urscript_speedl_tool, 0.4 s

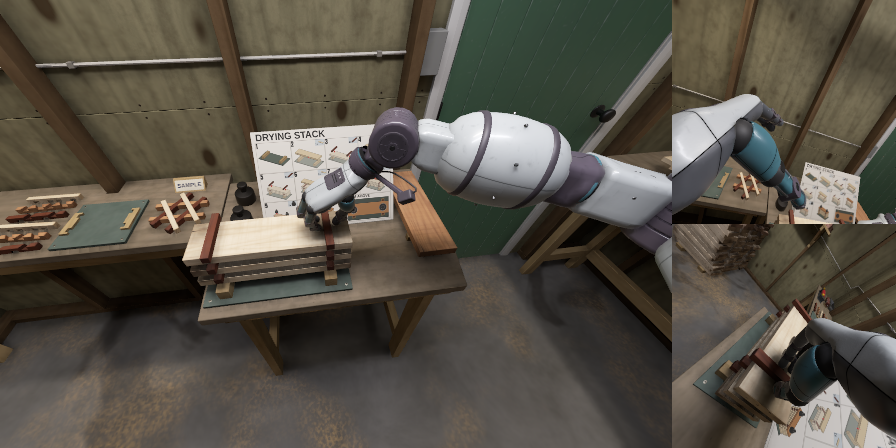R -22 430 417, -6 96 27, -97 0 -23, 27, tips 21 34 153, 30 82 154, 6 81 155. L -480 26 258, 68 51 52, 45 26 -85, 119, tips 21 14 152, 30 -130 154, 6 -130 154. Base. Camera 1467, 0 73 69, 100 0 0

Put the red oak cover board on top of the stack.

speedl(in_tool([-0.038, -0.043, -0.071, 0.05, 0.03, 0.21]), a=5) # right
rq_move(182) # right
set_thumb([0.000, -0.013, 0.000]) # right
set_index([0.000, 0.015, 0.000]) # right
set_middle([0.000, 0.016, -0.001]) # right
speedl(in_tool([0.000, 0.000, 0.000, 0.00, 0.00, 0.00]), a=5) # left
rq_move(0) # left
set_thumb([0.000, 0.000, 0.000]) # left
set_index([0.000, 0.000, 0.000]) # left
set_middle([0.000, 0.000, 0.000]) # left
set_base([0.000, 0.000, 0.000])
